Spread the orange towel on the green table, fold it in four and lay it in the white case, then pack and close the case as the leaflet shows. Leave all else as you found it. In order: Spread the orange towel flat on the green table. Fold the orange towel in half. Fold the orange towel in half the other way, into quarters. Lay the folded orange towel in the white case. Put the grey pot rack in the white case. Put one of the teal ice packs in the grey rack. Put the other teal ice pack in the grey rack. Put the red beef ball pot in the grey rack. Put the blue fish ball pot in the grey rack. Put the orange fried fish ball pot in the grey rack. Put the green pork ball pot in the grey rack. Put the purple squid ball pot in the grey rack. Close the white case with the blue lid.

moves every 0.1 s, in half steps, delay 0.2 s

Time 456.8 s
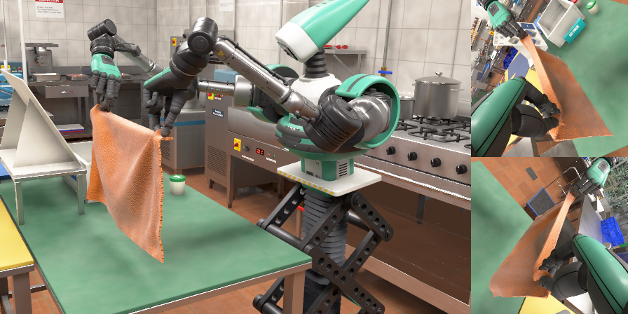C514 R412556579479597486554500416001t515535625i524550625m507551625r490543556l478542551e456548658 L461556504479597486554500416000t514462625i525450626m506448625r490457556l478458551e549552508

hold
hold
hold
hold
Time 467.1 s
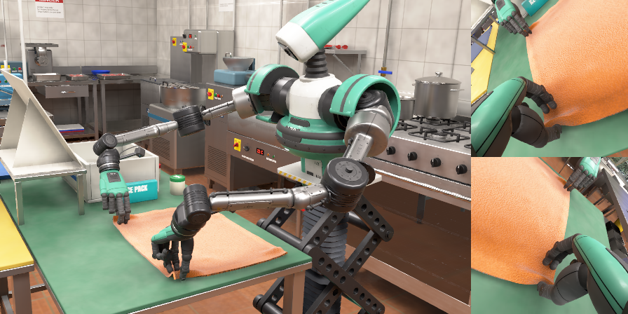C514 R418639588500600499544499410026t515525624i524566625m506567625r490541565l478540559e460581669 L467638509499600501558501419025t515474624i524434625m506435625r490460566l479461560e558586511

R502506493t500504500i500496500m500496500 L496506504t500495500i500505500m500505500
R503506494t500505500i500495500m500496500 L497506506t499495500i500505500m500504500
R503506494t500505500i500495500m500496500 Lt499494500i500505500m500504500
Rt500506499i500495500m500496500 L499506501t500493499i500505500m500505500
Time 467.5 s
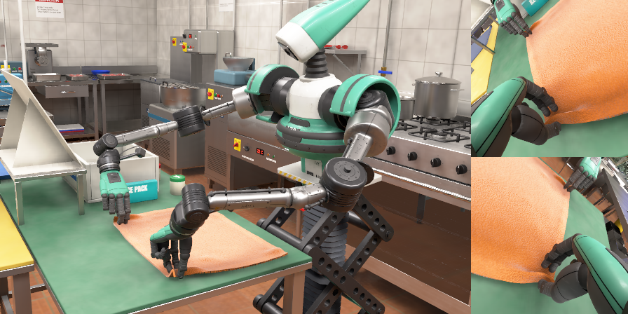C514 R418638587500600499544499410017t515529625i524561625m506561625r490541565l478540559e460581668 L467638510499600501558501419015t515470625i524440625m506440625r490460566l479461560e557586511

Rt500507499i500494500m500496500 Lt500491499i500506500
Rt499507500i500495500m500496501 Lt501496499i500506500m500505500
Rt499505500i500494500m500496500 Li500507499m500506500
Rt499506500i500493499m500495500 Lt501497499i499508498m500506500
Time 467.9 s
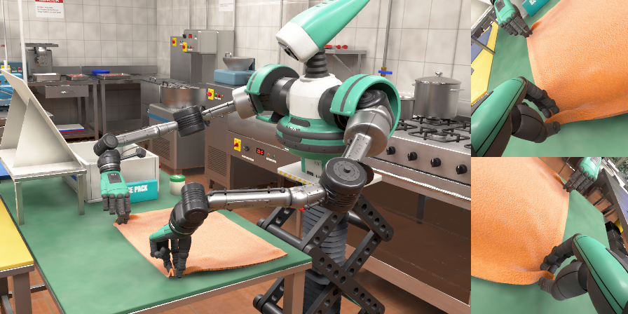C514 R419638586500600499544499410008t516533624i524555626m506557625r490541565l478540559e460581668 L466637510499600500558501419010t514469626i524445626m506443626r490460566l479461560e557586511

Rt499507499i500493498m500494499 Lt501494499i499506498m500502499
Ri500496499m500494500 Lt502480495i497509497m499507496r500500499l500499498
Rt499503499m500494499 Lt504468488i496513494m499513492r500500497l500500497
Rt500513496i497494498m499495498 Lt506461482i494517492m498517490l501500497
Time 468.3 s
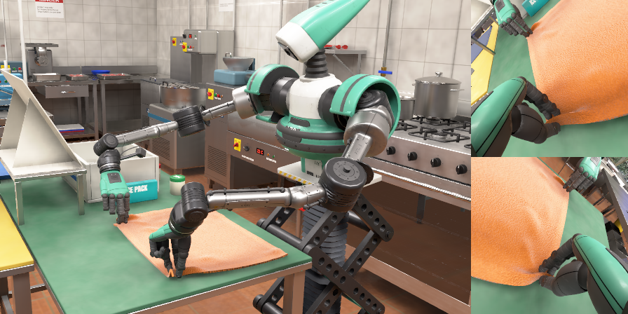C514 R419638586500600499544499410002t516535626i525551626m507553626r490541565l478540559e460581668 L466637510499600500558501419007t514470626i524450626m507446626r490460566l479461560e557586511

Rt502526490i496488495m498490494r500500498l501500498 Lm498516491r500500497l501500497
Rt504538483i494482492m498485491r500500497 Lt506463483i492517492r500500497
Rt504539481i494482491m498484490l501501497 Lm497517491l500500498
Rr500500497 Lr500500497l500500498
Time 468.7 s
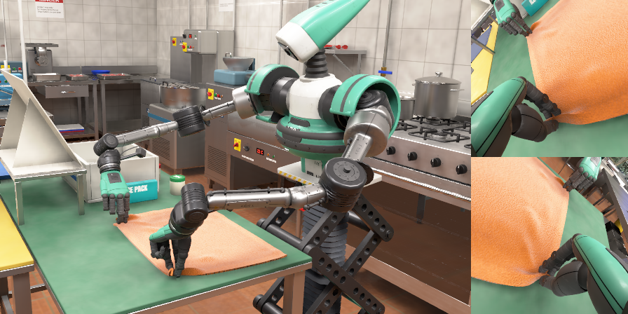C514 R419638586500600500544500410000t515536625i525550626m506551625r490541564l479540558e460581668 L466638510499600500558501419001t512465625i526451625m507447625r490460562l479461556e557586511

Rr500500497l500500498 Lt507463482l500500498
Rl500500498 Li493518491m498518490r500499497l500499498
R500504500t503527487i496489495m498492494r500500499l500500499 Ll500499498
R500500500t501503497i500508500m499509499r500500502l500500502 Lr500499498
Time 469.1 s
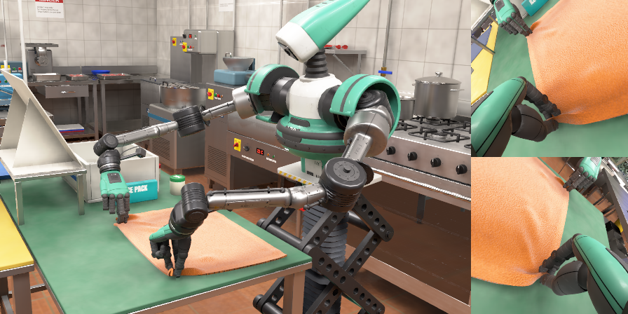C514 R419638586500600500544500410000t515538625i524551626m507551625r490541561l479540555e460581668 L466638510499600500558501419001t512466625i525451625m507448625r490460559l479461554e557586511

R500494500t500480500i501521501m499522500r500498503l500500502 Ll500499499
R499488499t500474500i501524500r500498503 Lr499499499l500499499
R496484498t500475500i499520498m500521500r500500502l500500502
R493482501t500489499i499512498m500510500r500500502 Lr499499499l500499499
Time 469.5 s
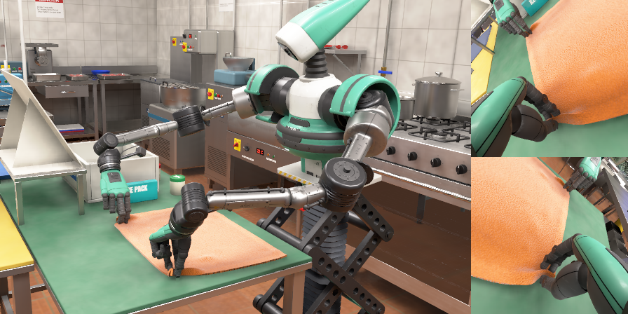C514 R419638586500600500544500410019t515530624i525564626m506566625r490539563l478540557e460581668 L466638510499600500558501419001t512466625i524451625m506448625r490459557l478459552e557586511

R489482502t500498500i499505500 Lr500499499
R487480504r500501502 Lr500498499
R487478504l501499501
R487476504
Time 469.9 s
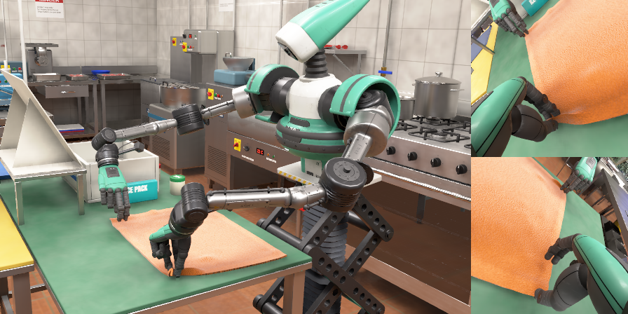C514 R417634587500600500544500410051t515513624i524580625m506580625r490539565l478540558e460580668 L466638510499600500558501419001t512466625i524451625m506448625r490458556l478458551e557586511

R487476501l500499501
R487478501
R487480501
R489482502
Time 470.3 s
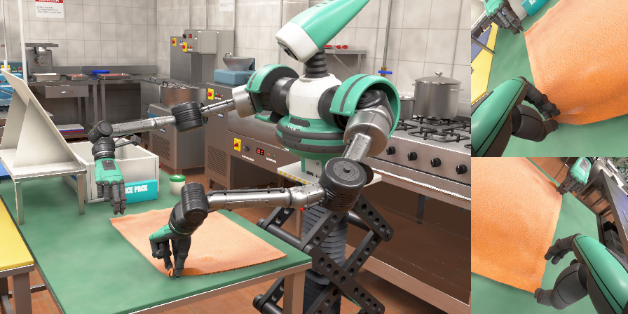C514 R414629587500600500544500410050t515514625i524579626m506580625r490540566l479539559e459578667 L466638510499600500558501419001t512466625i524451625m506448625r490457556l478458551e557586511

R493488501
hold
hold
hold
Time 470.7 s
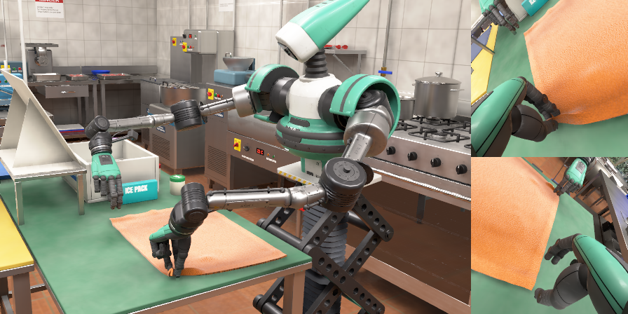C514 R413626588500600500544500410050t515514625i524579626m506580625r490540566l478539559e458576666 L466638510499600500558501419001t512466625i524451625m506448625r490457556l478458551e557586511

hold
hold
R499502499
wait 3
R503508500
R507518499500498500500
R513534499500492500500
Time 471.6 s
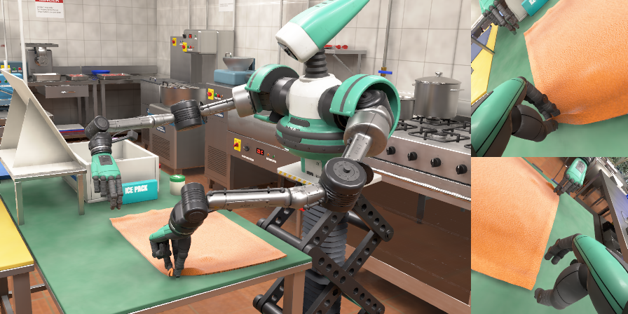C514 R413626588500600500544500410050t515514625i524579626m506580625r490540566l478539559e458576665 L466638510499600500558501419001t512466625i524451625m506448625r490457556l478458551e557586511

R516544499500490500500e504512499
R514546501500492500500e503512500
R507542502
R503534500500498500500
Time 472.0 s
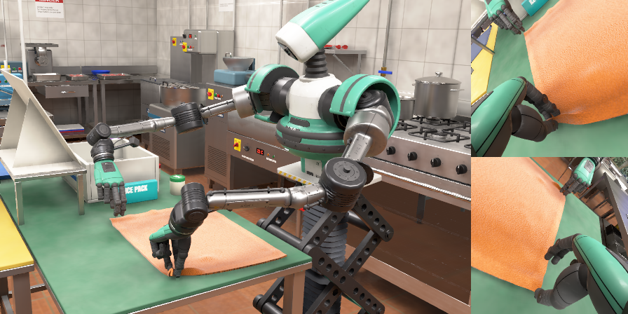C514 R415632588500600500548500412050t515514625i523579626m506580625r490540566l478539559e459578665 L466638510499600500558501419001t512466625i524451625m506448625r490457556l478458551e557586511

R500522500
R501510499
R500510500
hold
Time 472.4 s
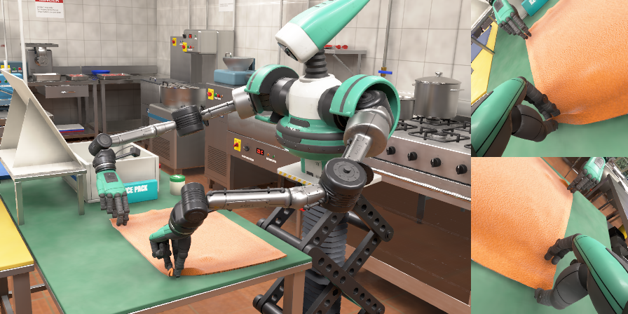C514 R416639588500600500549500413050t515514625i524579626m506579625r490540566l478539559e460581665 L466638510499600500558501419001t512466625i524451625m506448625r490457556l478458551e557587511

Ri500501500
Rt500503500i500497500m500498501
R500508497t500505500i500495500m500496501
R503506494t500505500
R503506494t500505500i500495500m500495500
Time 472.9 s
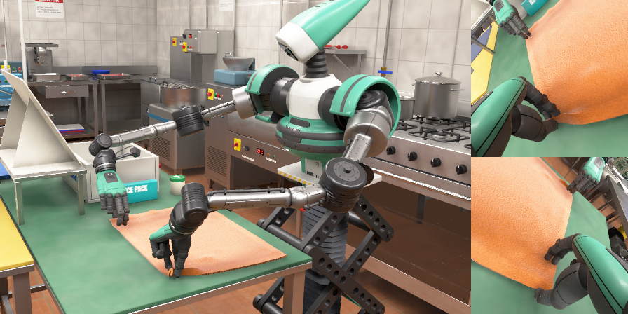C514 R416639588500600499549499413049t515514625i524578625m506579625r490540566l478539559e460581665 L466638510499600500558501419001t512466625i524451625m506448625r490457556l478458551e557587511

R502506496t500504500i500495500m500495500
R503506494t500504500i500495500m500495500
R503506494t500504500i500495500m500495500
R503506494t500505500i500495500m500496500
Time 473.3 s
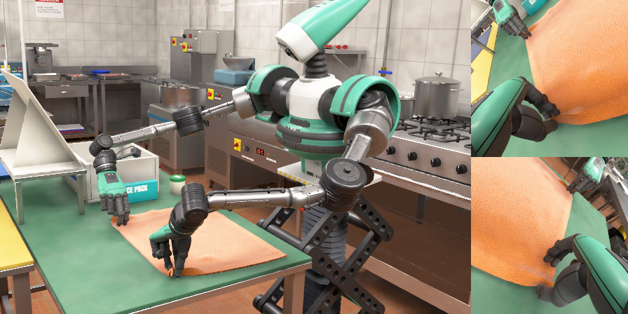C514 R417638586500600499550499413037t515520625i524573625m506573625r490540566l478539559e460581664 L466638510499600500558501419001t512466625i524451625m506448625r490457556l478458551e557587511

R503506494t500505500i500495500m500496500
R503506494t500505500i500495500m500496501
R503506494t500505500i500495500m500496501
R502506496t499505499i500495500m500496500
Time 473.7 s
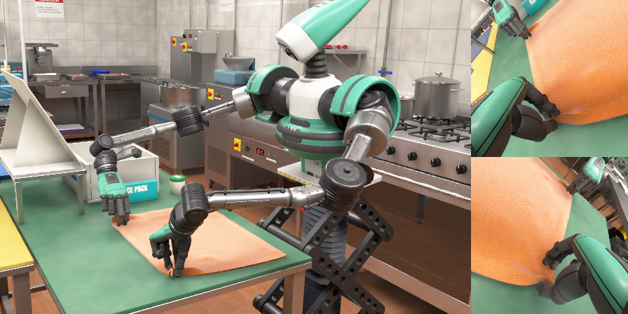C514 R418639585500600499549499413026t515525625i524567625m506567625r490540566l478539559e460581664 L466638510499600500558501419001t512466625i524451625m506448625r490457556l478458551e557587511

R502506496t499505500i500495500m500495500
R503506494t499505500i500495500m500495500
R503506494t500505500i500495500
Rt500506499i500495500m500495500
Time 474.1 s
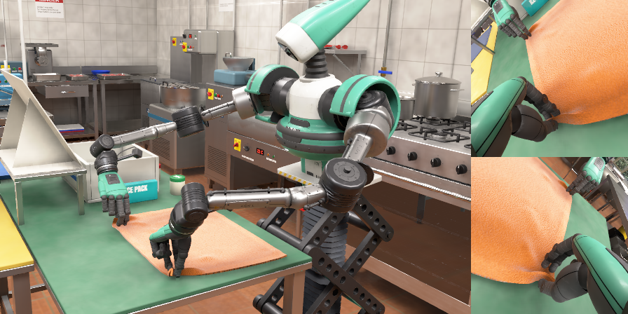C514 R418638584500600499549499413016t515530624i524561625m506561625r490540566l478539559e460581663 L466638510499600500558501419001t512466625i524451625m506448625r490457556l478458551e557587511

Rt500506499i500495500m500496500
Rt500506500i500495500m500496500
Ri500494500m500495500
Rt500507499i500494499m500495500
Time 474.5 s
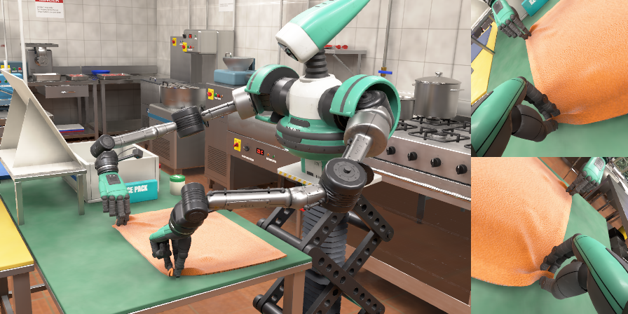C514 R419638583500600499549499413006t515535625i524555626m506556625r490540566l478539559e460581663 L466638510499600500558501419001t512466625i524451625m506448625r490457556l478458551e557587511

Rt500504499i500493499m500494500
Ri499497499m500494499
Rt500513496i498494498m500496497
Rt502527490i496489495m499490494r500500497l501501498
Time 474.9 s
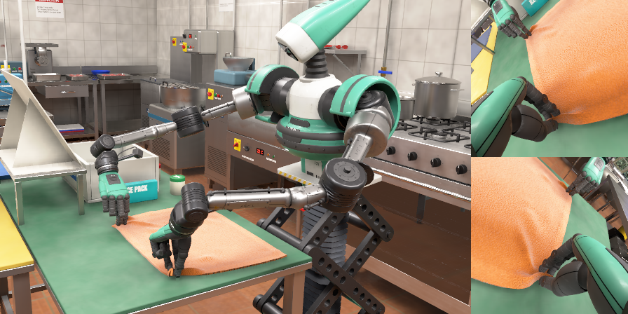C514 R419638583500600499550499413003t515534626i525551626m506553626r490540566l478539559e460581663 L466638510499600500558501419001t512466625i524451625m506448625r490457556l478458551e557587511

R499508501t504538483i495484493m498485491
Rt505540481i494483492m498484491l501500497
Rr500500497l500500498
Rl500500498
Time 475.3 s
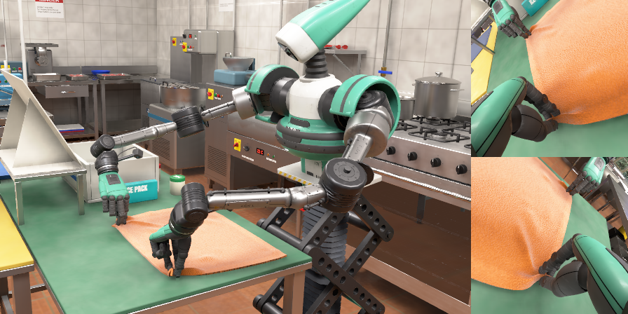C514 R419638583500600500550500413000t515535625i524549625m507551625r491540564l479540558e460581663 L466638510499600500558501419001t512466625i524451625m506448625r490457556l478458551e557587511

Rr499500497l500500498
R500504500r499500497l500501498 L501502499
R500494500l500501498 L500494500
R500478500r500501497l500501498 L500478500
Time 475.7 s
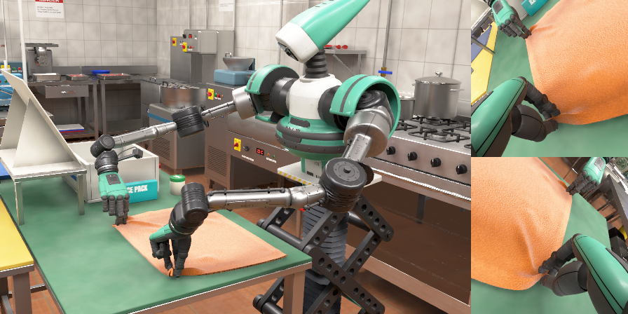C514 R419638583500600500549500413000t514536625i525549625m505551625r490540561l479540555e460581663 L466638510499600500558501419001t512466625i524451625m506448625r490457556l478458551e557587511

R501452501l500501498 L503452500
R506428503t506538481m499484491r500501498l500501498 L504428502
R510410507500498500500r500501498l500501498e491464522 L511410503
R515402510500496500500i493483492 L514402506500502500500
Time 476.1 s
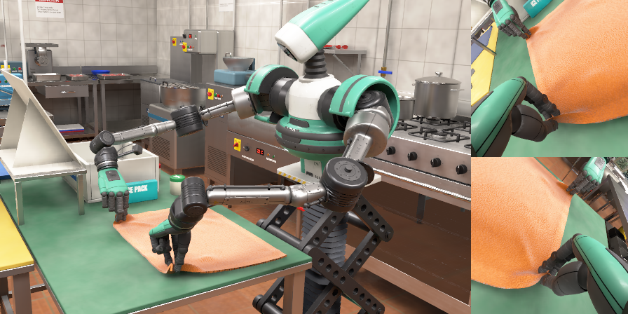C514 R419634583500600500550500413000t514537625i525549625m505551625r490541558l478541553e459580664 L466633510500600500558500419001t512466625i524451625m506448626r490457556l478458551e558585510

R518400513500496500500r500502499 L518400508500504500500
R519402515501496499500t505539481 L519400509501504499500e508462482
R518400513501496499500 L520398506501504499500
R517398512500496500500 L518400508
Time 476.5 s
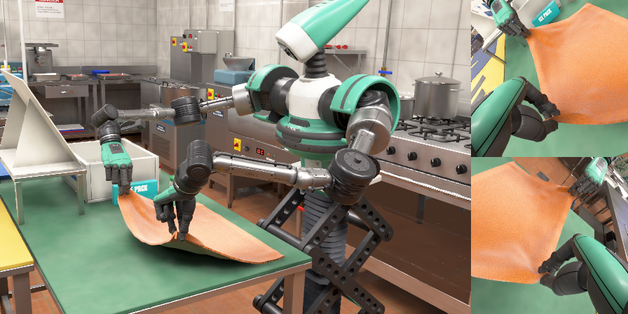C514 R421614585499600500551500414000t514537625i525549625m507551625r490542556l478542551e457573669 L469613511499600500557500418001t512466625i524451625m506448626r490457556l478458551e560579507

R514400512500496500500e494460505 L517398506500502500500
R514400512e494458500 L515400505
R514398509501498499500e495460491 L513398505500502500500
R510402507e496458490 L510404505
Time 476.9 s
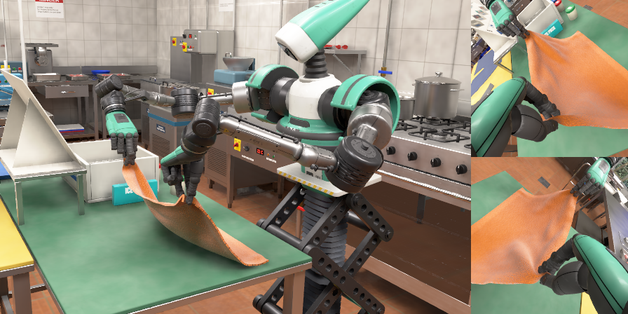C514 R425593588499600500553500415000t515537625i525549625m507551625r490543556l478542551e456565672 L473592513500600500555500417001t512466625i524451625m506448626r490457556l478458551e561571504

R507416505e498462489 L508416503
R504432504 L506430503
R504454504 L504452502
R503472503 L501474501
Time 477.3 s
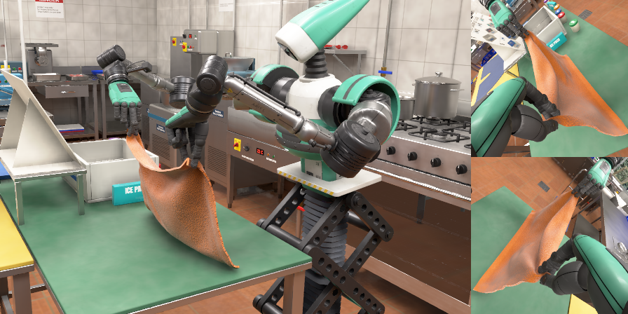C514 R427573589500600500554500416000t515537625i525549625m507551625r490543556l478542551e455557670 L476572514499600500555500416001t512466625i524451625m506448626r490457556l478458551e558563503

L500490500
hold
hold
R500500500
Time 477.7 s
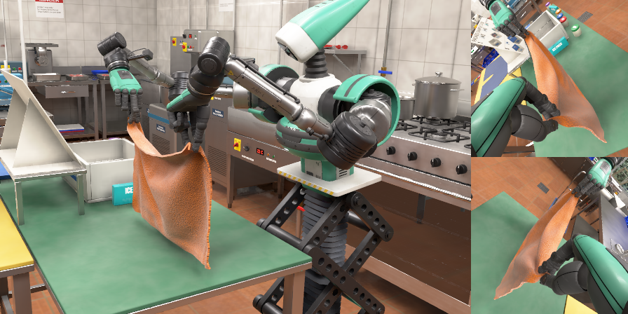C514 R428566590500600500554500416000t515537625i525549625m507551625r490543556l478542551e455554669 L476565514499600500555500416001t512466625i524451625m506448626r490457556l478458551e557560504

hold
hold
hold
hold
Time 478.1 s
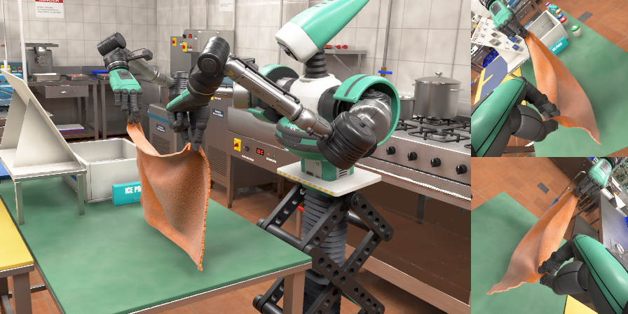C514 R428566590500600500554500416000t515537625i525549625m507551625r490543556l478542551e455554669 L476565514500600500555500416001t512466625i524451625m506448626r490457556l478458551e557560504

hold
hold
hold
hold
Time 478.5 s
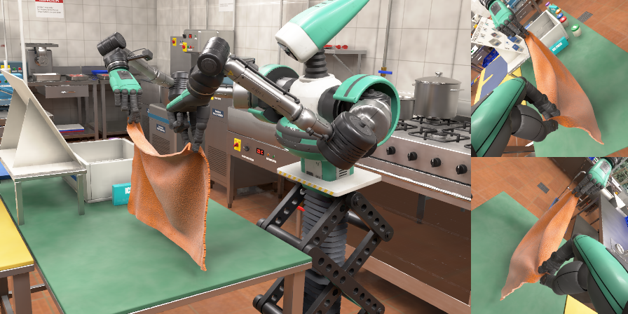C514 R428566590500600500554500416000t515537625i525549625m507551625r490543556l478542551e455554669 L476565514500600500555500416001t512466625i524451625m506448626r490457556l478458551e557560504

L501498501
hold
hold
hold
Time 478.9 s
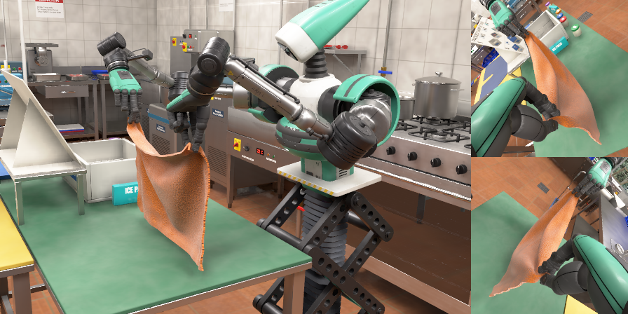C514 R428566590500600500554500416000t515537625i525549625m507551625r490543556l478542551e455554669 L476565514500600500555500416001t512466625i524451625m506448626r490457556l478458551e557560504

hold
hold
hold
hold
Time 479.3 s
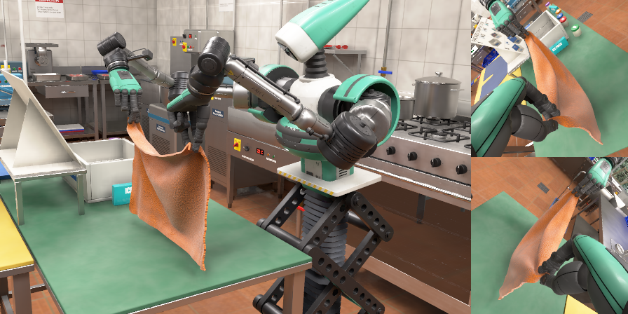C514 R428566590500600500554500416000t515537625i525549625m507551625r490543556l478542551e455554669 L476565514500600500555500416001t512466625i524451625m506448626r490457556l478458551e557560504

hold
hold
R504510502 L504510502
R508524506 L510524505
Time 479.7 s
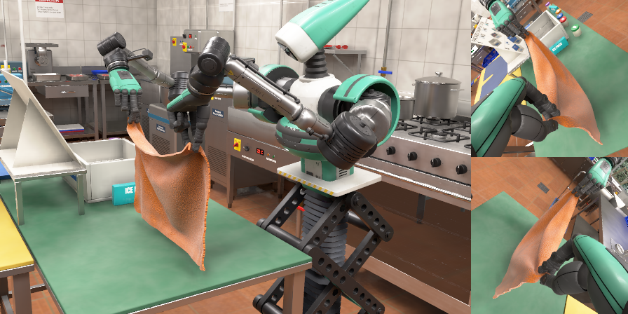C514 R428566590500600500554500416000t515537625i525549625m507551625r490543556l478542551e455554669 L476565514500600500555500416001t512466625i524451625m506448626r490457556l478458551e557560504

R525540518 L526540517
R544550530 L544550530
R564556542 L562556541
R573558547 L572558548e586532483
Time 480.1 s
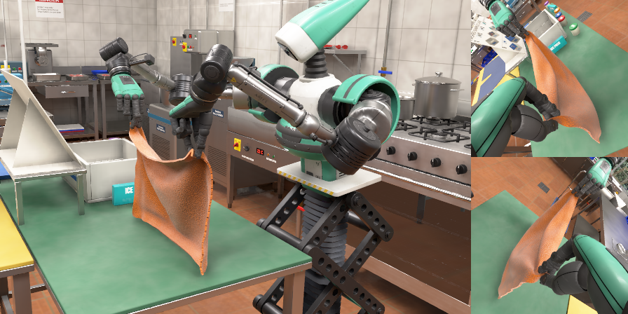C514 R430571591500600500554500416000t515537625i525549625m507551625r490543556l478542551e456557673 L479570515500600500555500416001t512466625i524451625m506448626r490457556l478458551e560563503

R575564548 L575564548
R572570545 L570570547
R566576542e537508575 L568574544
R564578542e540500572 L566576542501502499500
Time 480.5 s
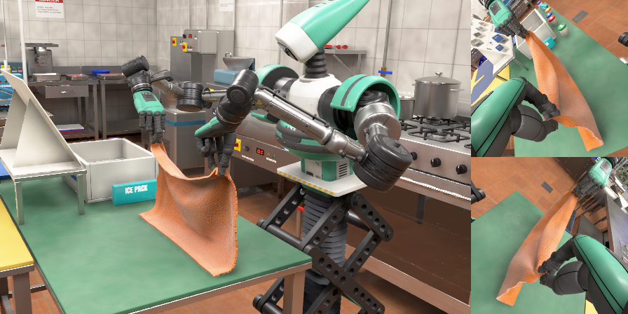C514 R444584600499600500554501416000t515537625i525549625m507551625r490543556l478542551e460564690 L492583524499600499555500416001t512466625i524451625m506448626r490457556l478458551e578571499

R564578542e541496568 L565578541
R564576542 L562576541
R558570539 L558570539
R550560533 L551560534
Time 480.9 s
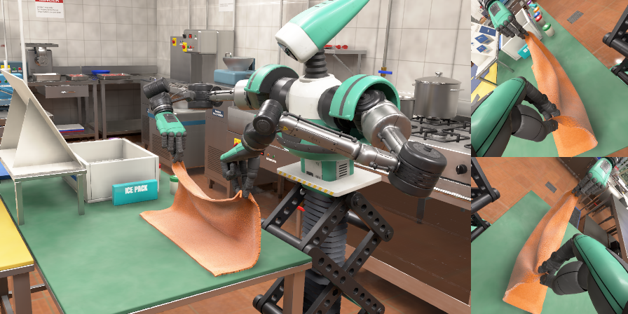C514 R457600609499600500554501416000t515537625i525549625m507551625r490543556l478542551e469565706 L506599533500600499554500416001t512466625i524451625m506448626r490457556l478458551e596573500

R536544524 L537544523
R522526515 L524528514
R510512507
R504504502 L501504501
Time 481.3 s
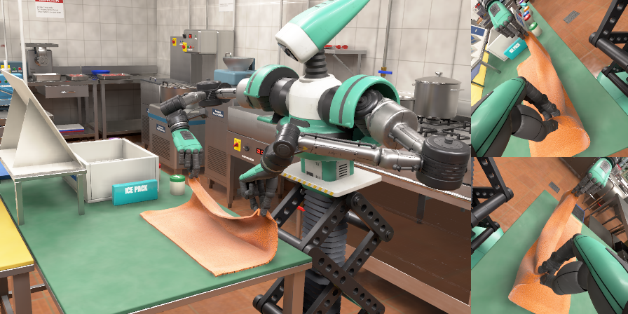C514 R468613616499600500554500416000t515537625i525549625m507551625r490543556l478542551e476563715 L517612540500600500554500416001t512466625i524451625m506448626r490457556l478458551e609569501

hold
hold
hold
hold
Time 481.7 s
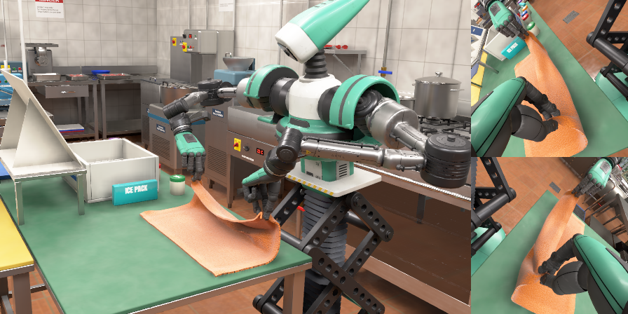C514 R469615617500600500554500416000t515537625i525549625m507551625r490543556l478542551e477562716 L518614541500600500554500416001t512466625i524451625m506448626r490457556l478458551e610569502

hold
hold
hold
hold
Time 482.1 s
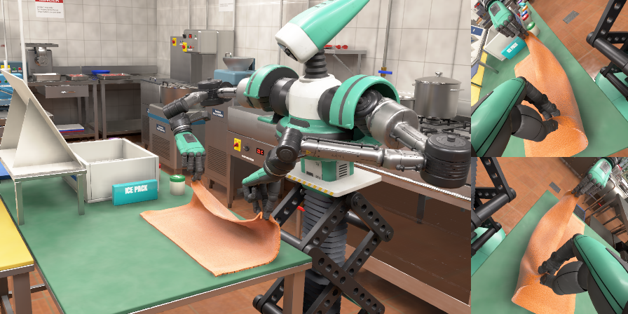C514 R469615617500600500554500416000t515537625i525549625m507551625r490543556l478542551e477562715 L518614541500600500554500416001t512466625i524451625m506448626r490457556l478458551e610569502

hold
hold
hold
hold
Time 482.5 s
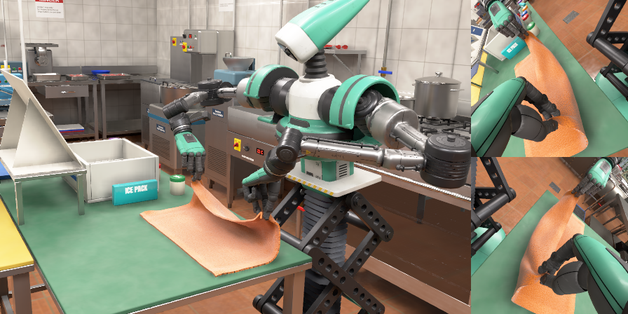C514 R469615617500600500554500416000t515537625i525549625m507551625r490543556l478542551e477562715 L518614541500600500554500416001t512466625i524451625m506448626r490457556l478458551e610569502

hold
R492502494 L493502495
R479506486 L482506487
R460512472500498500500 L461512473
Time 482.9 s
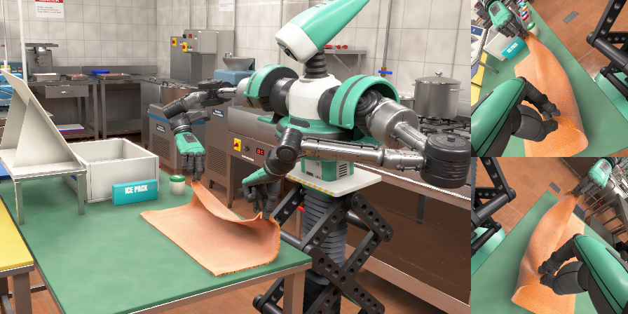C514 R469615617500600500554500416000t515537625i525549625m507551625r490543556l478542551e477562715 L518614541500600500554500416001t512466625i524451625m506448626r490457556l478458551e610569502

R442518461 L445518461500498500500
R428526449 L432526454
R423532446500498500500 L428532449500498500500e433538502
R425542449 L430544451e433534505
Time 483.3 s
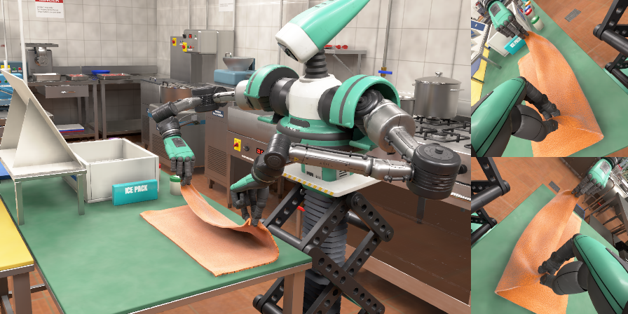C514 R460618610500600500555500416000t515537625i525549625m507551625r490543556l478542551e472567709 L509617535500600500555500416001t512466625i524451625m506448626r490457556l478458551e603575501

R431552455 L434552455e439532508
R442558461 L443558462
R453554467 L452554468
R467542479 L468542478
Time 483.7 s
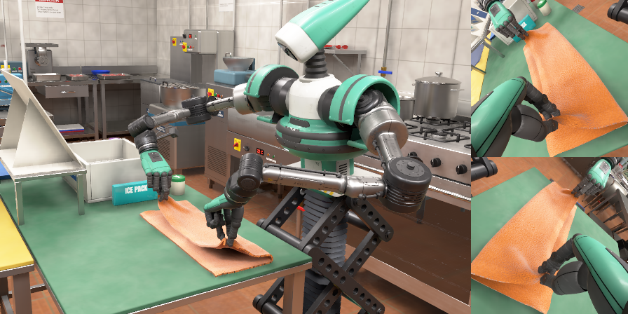C514 R444627600501600501556500417000t515537625i525549625m507551625r490543556l478542551e465576694 L494627525501600501555500417001t512466625i524451625m506448626r490457556l478458551e589583502

R481526488 L482526487
R493512495 L493512495
hold
hold
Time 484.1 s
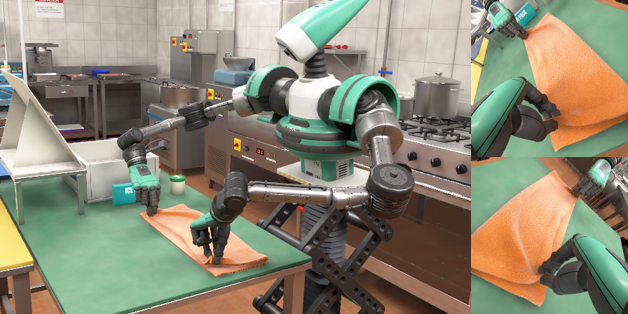C514 R438635596500600500556500417000t515537625i525549625m507551625r490543556l478542551e463580686 L488635520500600501555500417001t512466625i524451625m506448626r490457556l478458551e582587504

hold
Rt505538481 Lt507463483i494517492m499517490
Rt503525489i497495498m499494495r500499502l500499501 Lt506475490i498507496m500507494r500501502l500501501
Rt501499498i500512501m499514500r500499504l501498505 Lt503501499i501487501m501488499r500502505l501501503
Rt500479500i499527501m499527501r500497507l501498507 Lt503519500i499472500m500475500r500504507l501502507
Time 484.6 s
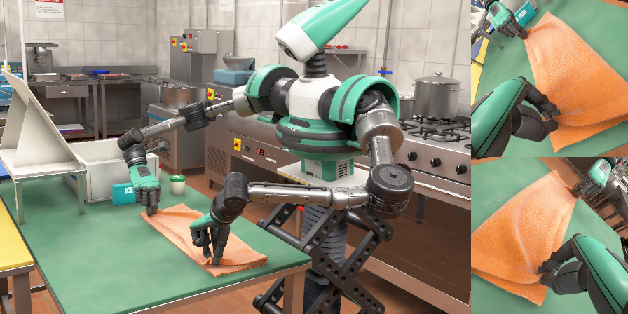C514 R438636596500600500556500417000t515537625i525549625m507551625r490543556l478542551e463580686 L488635521500600500556500417001t512466625i524451625m506448626r490457556l478458551e582587505

Rt500474499i500528499m499525500r500498508l501498506 Lt503524500i499471500m499476500r500502507l501501504
Ri499520499m500518500r500499505l500499504 Li499481499m499482500l500501502
Rt500491499i499508499m500506499r500500502 Lt500508500m500494500r500499503l500500502
Rt500498500r500500501l500500501 Lt500501500r500500502
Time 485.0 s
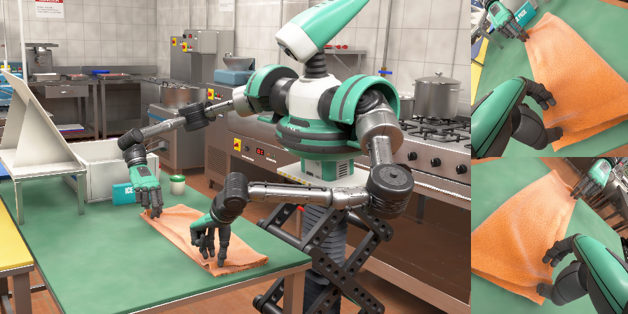C514 R438636596500600500556500417042t515518625i525575626m506576625r490540564l479539558e463580686 L488635521500600500556500417044t515483625i524424626m506424625r490460564l479460556e582587504

Rr500500501
Ll500500501
Rt500501500 L501500499
R497498503 L502500496
R495498507 L505498493l501501501
